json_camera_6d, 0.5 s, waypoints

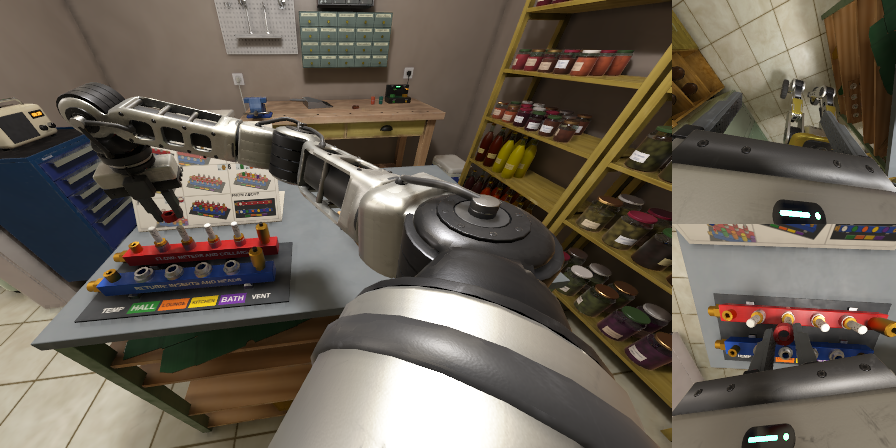R -357 -23 478, -6 68 73, 92 -24 30, 26. L -359 206 -85, 0 78 62, 47 -55 69, 110. Base. Head -62 38. Camera 427, 0 -78 -62
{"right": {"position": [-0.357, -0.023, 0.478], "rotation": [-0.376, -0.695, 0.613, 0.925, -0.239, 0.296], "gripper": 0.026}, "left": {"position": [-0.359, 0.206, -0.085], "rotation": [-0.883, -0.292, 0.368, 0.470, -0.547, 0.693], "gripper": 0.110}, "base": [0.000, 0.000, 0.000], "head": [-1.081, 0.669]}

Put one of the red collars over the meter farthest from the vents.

{"right": {"position": [-0.411, -0.009, 0.484], "rotation": [-0.395, -0.692, 0.604, 0.916, -0.246, 0.317], "gripper": 0.017}, "left": {"position": [-0.358, 0.206, -0.085], "rotation": [-0.883, -0.292, 0.368, 0.470, -0.547, 0.692], "gripper": 0.110}, "base": [0.000, 0.000, 0.000], "head": [-1.081, 0.669]}
